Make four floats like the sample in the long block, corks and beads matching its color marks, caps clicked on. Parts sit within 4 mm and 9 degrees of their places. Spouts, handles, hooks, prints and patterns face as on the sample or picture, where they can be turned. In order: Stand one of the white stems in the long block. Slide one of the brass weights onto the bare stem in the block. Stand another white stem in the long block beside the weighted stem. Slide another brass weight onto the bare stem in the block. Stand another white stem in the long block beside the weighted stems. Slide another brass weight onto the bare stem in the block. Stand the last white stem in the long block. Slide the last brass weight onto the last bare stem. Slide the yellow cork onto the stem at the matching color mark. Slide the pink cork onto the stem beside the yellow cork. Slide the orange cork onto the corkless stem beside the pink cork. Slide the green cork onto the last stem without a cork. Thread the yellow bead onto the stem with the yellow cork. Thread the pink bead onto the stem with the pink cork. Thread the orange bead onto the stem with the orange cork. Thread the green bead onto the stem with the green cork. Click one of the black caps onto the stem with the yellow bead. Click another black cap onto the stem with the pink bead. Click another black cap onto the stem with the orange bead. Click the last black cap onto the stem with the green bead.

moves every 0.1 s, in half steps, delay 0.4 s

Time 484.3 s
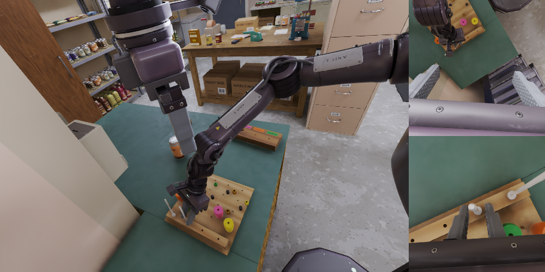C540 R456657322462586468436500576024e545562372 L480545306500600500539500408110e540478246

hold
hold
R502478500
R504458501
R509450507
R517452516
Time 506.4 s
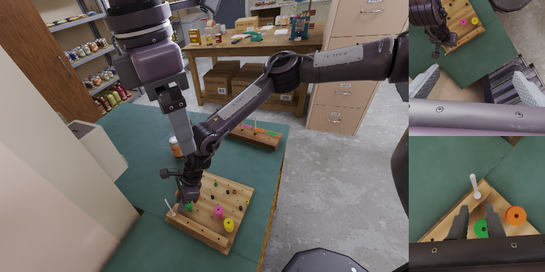C540 R450650332453586482466500594024e546560375 L480545306500600500539500408110e540478247

R491510495
R480522491502500500500
R474526488
R472520488
R480514491
R491506493500500500500
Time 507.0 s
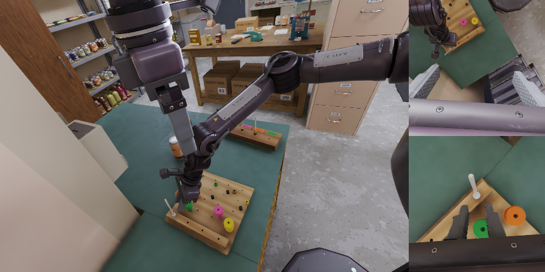C540 R449651332452586482466500594024e545561374 L480545307500600500539500408110e540478247

hold
R504498499
R504498501500500500476
hold
hold
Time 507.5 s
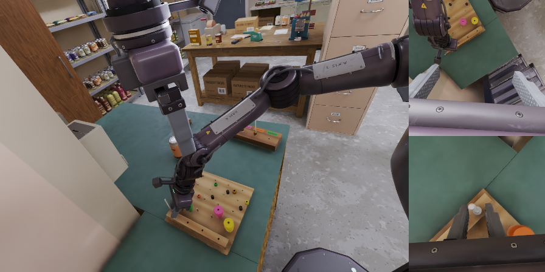C540 R443657330453587483465500594024e542565363 L480545306500600500539500408110e540478247

hold
hold
hold
hold
hold
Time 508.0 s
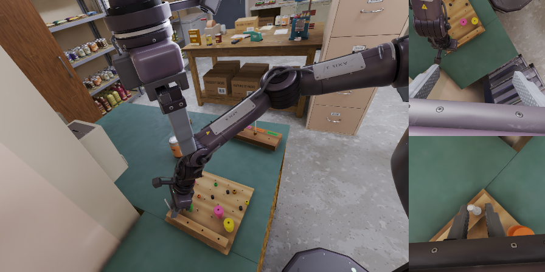C540 R443657330453587483465500594017e542565363 L480545306500600500539500408110e540478247

R502478500
R504456499
R509438503
R516432512
R537436527
R559448541
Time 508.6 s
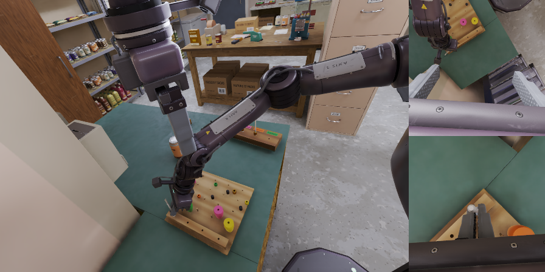C540 R443655330453587483465500594004e542564364 L480545306500600500539500408110e540478247

R575468555500498500500
R584484562
R587498563
R587504563500498498500
R587506563500496498500e569490556
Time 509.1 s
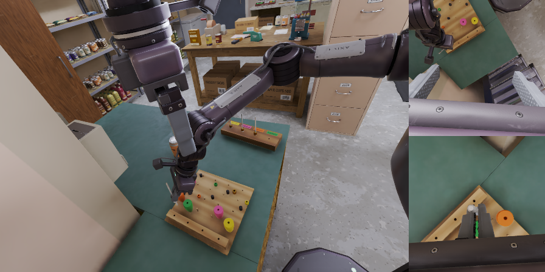C540 R450639335453587483466500594004e547554379 L480545306500600500539500408110e540478247

R584508562
R584508562500498500500
R586508561500498500500
R586506561500498500500
R586506561500498500500
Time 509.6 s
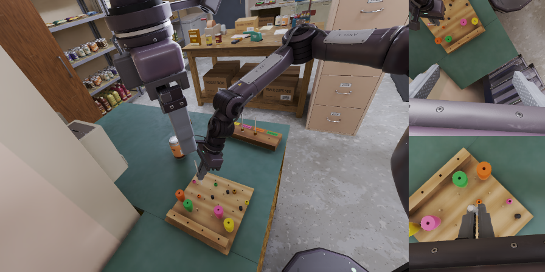C540 R474638353454587482464500593004e567550400 L480545307500600500539500408110e540478247

R584506562500498500500
R584506560
R584506560500498500500
R584508562
R586508561500498498500
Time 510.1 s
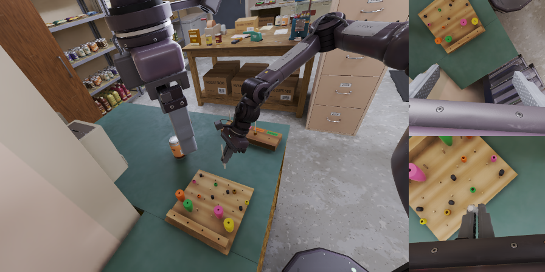C540 R497640372453586481462500592004e593549411 L480545307500600500539500408110e540478247

R586506561500498498500
R584506562500498500500
R584508562500498500500
R584508562
R584506560500498500500
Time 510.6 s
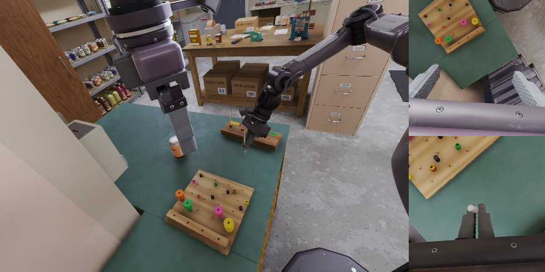C540 R520642389454586480460500592004e620549412 L480545307500600500539500408110e540478247

R580504556e547502479
R571504552502498500500e539506480
R552504536
R534502521
R518500511
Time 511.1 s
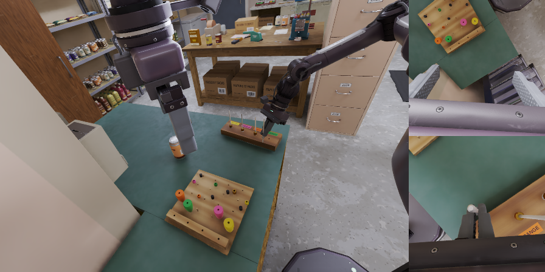C540 R544645407454586479459500591004e641549406 L480545307500600500539500408110e540478247

R511498506
hold
hold
hold
hold
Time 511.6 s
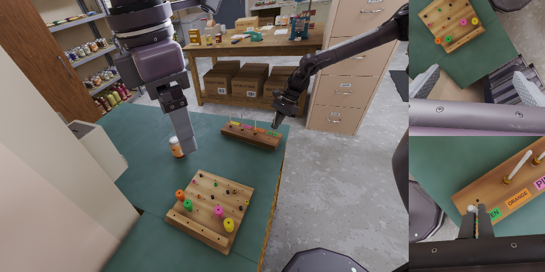C540 R556646417454586479458500591004e649549402 L480545307500600500539500408110e540478247

hold
R499498496
R499498494
R499498496
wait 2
R489500492
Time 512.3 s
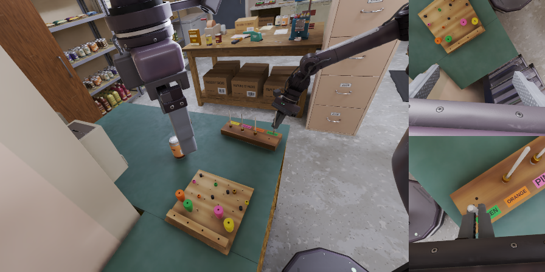C540 R557646418454587479458500591004e649549402 L480545307500600500539500408110e540478247

R476500486
R475502484
R480504487
R491506491
R497508496
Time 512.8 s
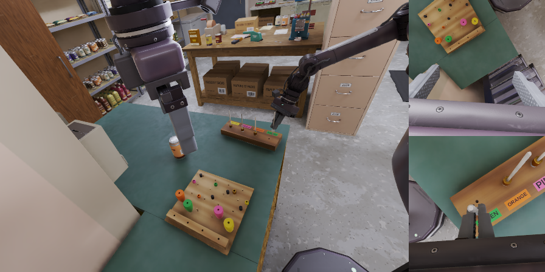C540 R555646417454587479458499591004e648549403 L480545307500600500539500408110e540478247

R502510498
R502512498
R502522498
R502530498
R502526498
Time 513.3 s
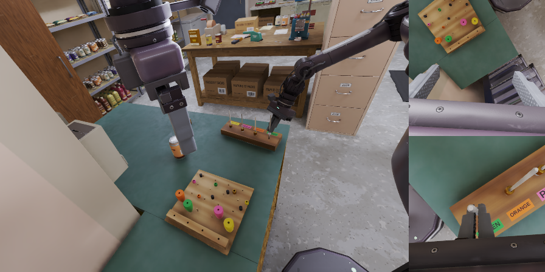C540 R551648415454587479458500591004e644549405 L480545307500600500539500408110e540478247

R502516498500500500513
R502506498
hold
hold
hold
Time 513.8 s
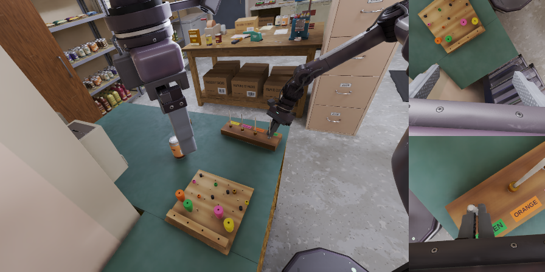C540 R551655415454587479458500591004e641549407 L480545307500600500539500408110e540478247

R500498498
hold
hold
R501498496
hold
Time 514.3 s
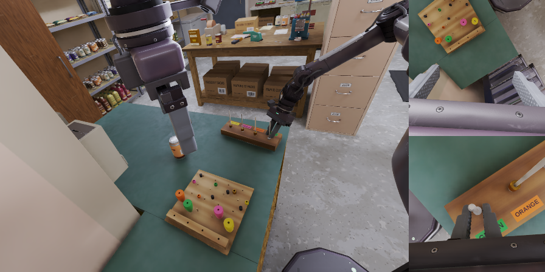C540 R551656415455587479458500591017e640550407 L480545307500600500539500408110e540478247

hold
R506478501
R513456504500500500509
R519432505
R525414506e547504475
R523406503
R513410494
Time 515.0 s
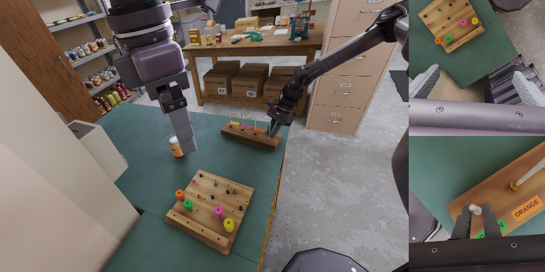C540 R551654415455587479458500591017e641549406 L480545307500600500539500408110e540478247

R494434477500504498500
R473460460500506500500
R455486442500506500500
R441506430500506500500
R435516423500508500500
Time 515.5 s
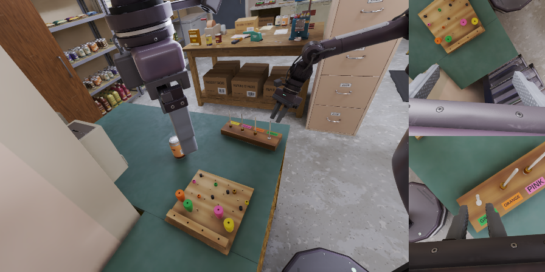C540 R557632416454586479458500591026e653550399 L481545307500600500539500408110e540479247

R435520423500508500500
R435522423500508500500
R435522423500508502500
R435522423500508502500
R435522423500508500500e399498528
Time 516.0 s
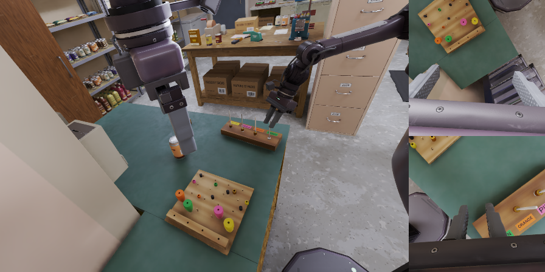C540 R543629401454587482464500593026e648549403 L480545307500600500539500408110e540479247

R435522423500510500500e390496521 Le497500507
R434522425500510502500e386502512
R434522425500508502500e385510502
R438524425500508500500e384512494
R440534428500508500500e386522481
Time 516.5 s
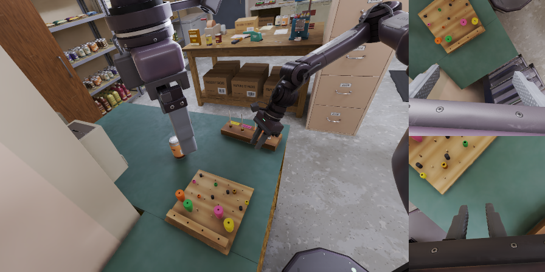C540 R525636380453587486471500596026e625549411 L480545307500600500539500408110e540478247

R445548434500506500500e395526476
R458558448500504502500
R472562464500504502500
R487552482
R497532492
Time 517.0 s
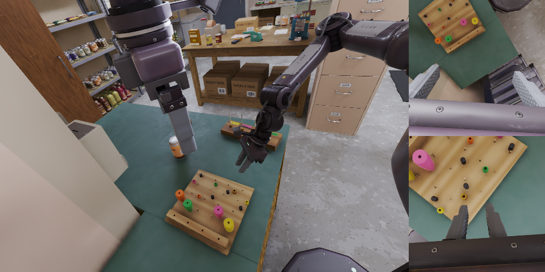C540 R507644359451587490480500598026e593552411 L480545307500600500539500408110e540478247

R502518498
R502512500
hold
R502500498
hold
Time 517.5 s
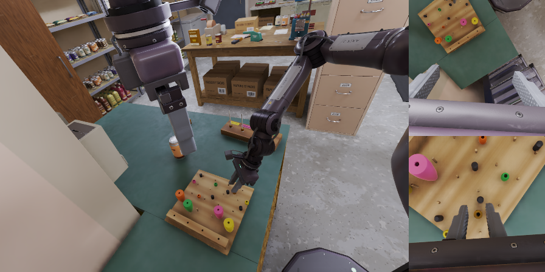C540 R500659351451587491483500598026e580560405 L480545307500600500539500408110e540478247

hold
hold
hold
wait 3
R504510499
R504520499
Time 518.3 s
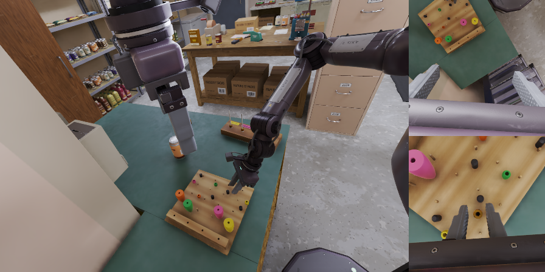C540 R500660351451586491483500598026e579561405 L480545307500600500539500408110e540478247

R502522498
R500516498
R502512498
R502508498
hold
hold
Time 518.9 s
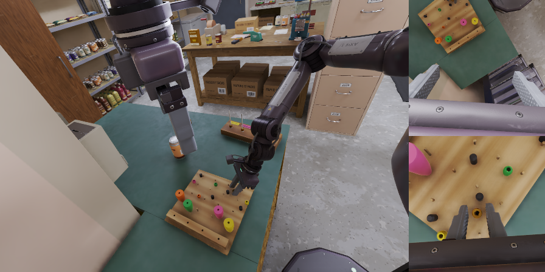C540 R500665351451587491483500598026e579562404 L480545307500600500539500408110e540478247

R502498498502500500474
hold
R499498496500500500500
hold
hold
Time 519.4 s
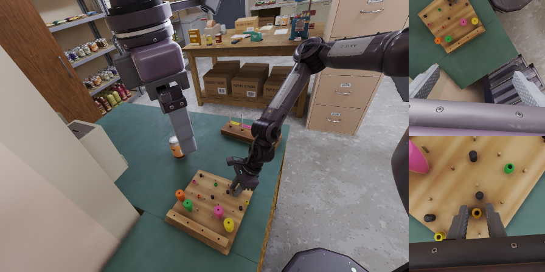C540 R500666351451587491483500598026e579563404 L480545307500600500539500408110e540478247

hold
hold
hold
R507480505
R516460514
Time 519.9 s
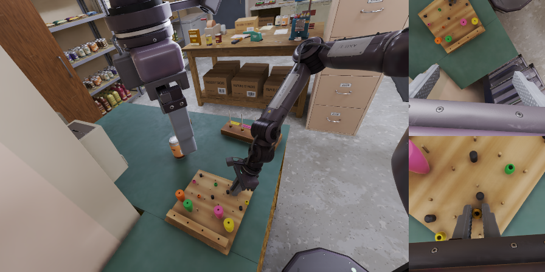C540 R500666351451587491483500598014e578563404 L480545307500600500539500408110e540478247

R535448533
R553446553
R564450563
R567454567
R567456567
R567460567
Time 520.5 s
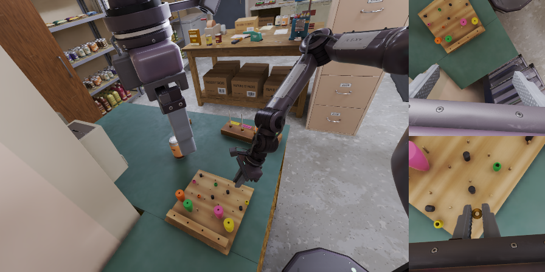C540 R505658357451587492483500598014e585559408 L480545307500600500539500408110e540478247

R567460567
R567460568
R569460568
R569460568
R567460568e593504457
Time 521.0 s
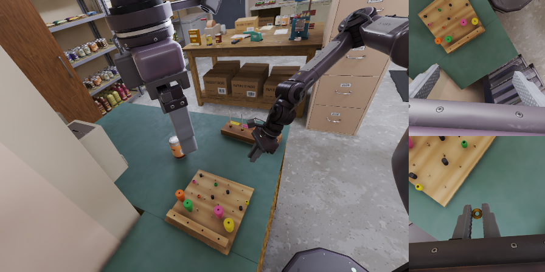C540 R524646376451586491482500598014e615551413 L480545307500600500539500408110e540478247

R567460568
R567460568
R565462569
R557468566e539506468
R545478558
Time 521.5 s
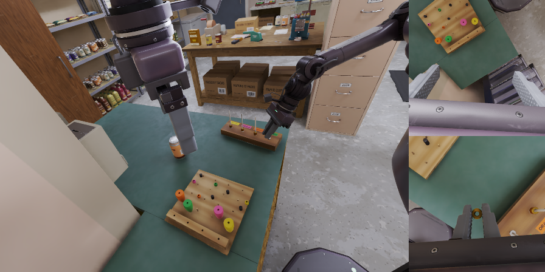C540 R542635396450586491482500598014e645549404 L480545307500600500539500408110e540478247

R520492539
R499504520
R491508505
R494506499
R497502496
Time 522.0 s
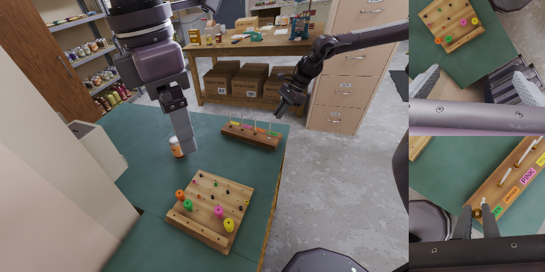C540 R557627414451586491483500598014e660551394 L480545307500600500539500408110e540479247

hold
hold
hold
R487498494
R474500492
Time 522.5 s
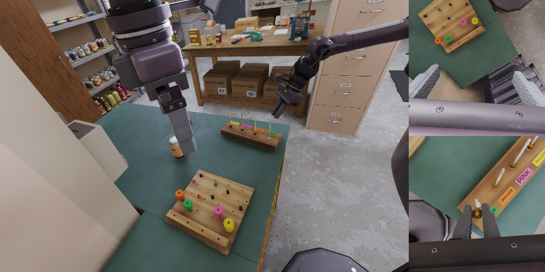C540 R556628416451587491483500598014e658550396 L480545307500600500539500408110e540479247

R475502494
R481504495
R491506495
R499508496
R502508498
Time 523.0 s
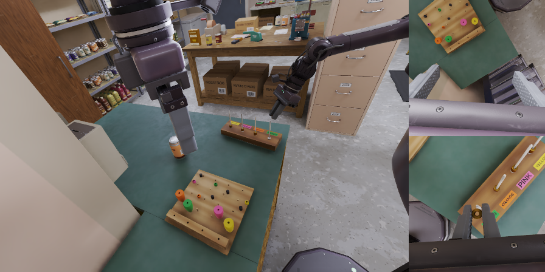C540 R552629415451587491482500598014e656550397 L480545307500600500539500408110e540479247

R502512498
R501532496
R499552496
R500566498
R502574500
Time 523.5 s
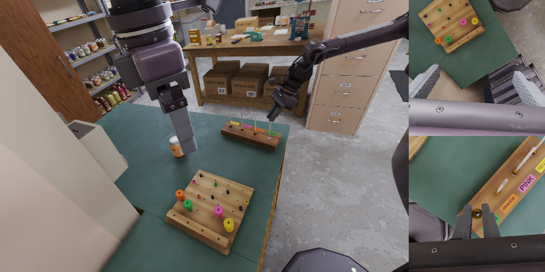C540 R550631415451587491483500598014e653550399 L480545307500600500539500408110e540479247

R502572498
R502562498
R504542497
R504522497500500500510
R502508498
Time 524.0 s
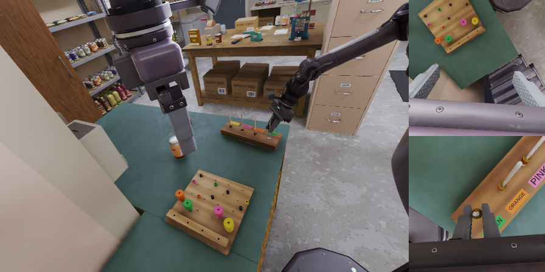C540 R550649415451587491482500598014e648549403 L480545307500600500539500408110e540479247

hold
hold
hold
hold
hold
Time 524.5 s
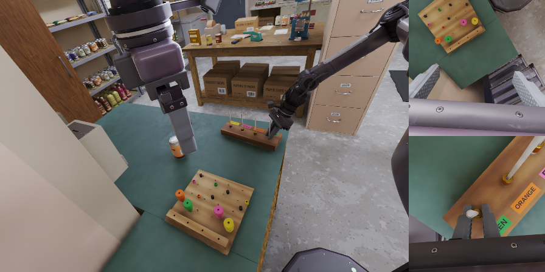C540 R550657415451587491482500598014e642549406 L480545307500600500539500408110e540479247

hold
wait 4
R520492499
R540486498
R547482487
R538480472500498502519e538498474
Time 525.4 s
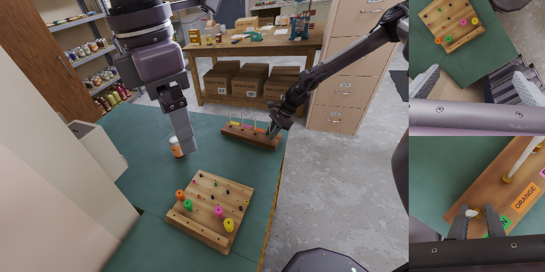C540 R550657415451587491483500598024e642549406 L480545307500600500539500408110e540479247

R508482448e522502486
R475484429500498500500e496502503
R453488418e474506516
R440490412500498500500
R436490411500498500500
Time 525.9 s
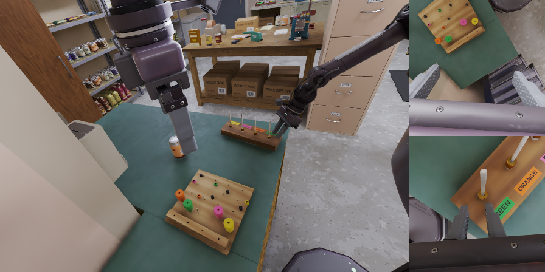C540 R559654412451586491482500598024e652548401 L481545307500600500539500408110e540478247

R440490410500498500500
R440490412500498500500
R438490411500498500500
R438490411500498500500
R438490411500498500500e384502520
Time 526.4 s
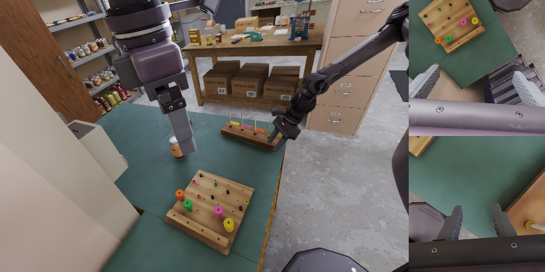C540 R546651390451587490480500598043e643549405 L480545307500600500539500408110e540478247

R438490411500498500500
R438490412
R440490410500496500500
R438488412
R438490412e381510466
